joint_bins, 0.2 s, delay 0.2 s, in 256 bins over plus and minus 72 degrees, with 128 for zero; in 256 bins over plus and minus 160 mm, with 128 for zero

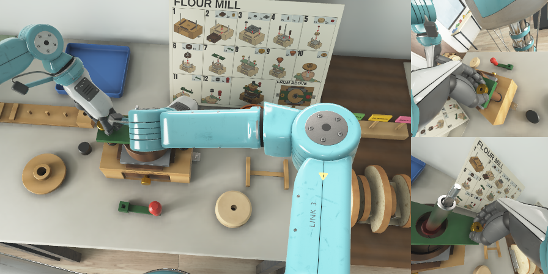R joints 91 16 -103 104 52 -96 119, 472 -64 170, 0 -1 -100, 88 -48 0, 22, tips 16 27 124, 24 64 125, 6 65 125. L joints 85 29 -92 71 122 -76 -84, 473 118 170, 0 1 -100, 49 87 1, 21, tips 15 -31 123, 24 -67 125, 5 -66 125. Torso joints 408. Base. Camera 111 -128 918, 42 1 -91, 6 -100 2

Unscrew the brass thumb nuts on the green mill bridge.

132 138 124 131 128 155 98 19 127 128 128 128 128 128 128 128 128 139 135 112 146 110 154 175 16 128 130 129 128 127 128 128 126 128 128 128 128 128
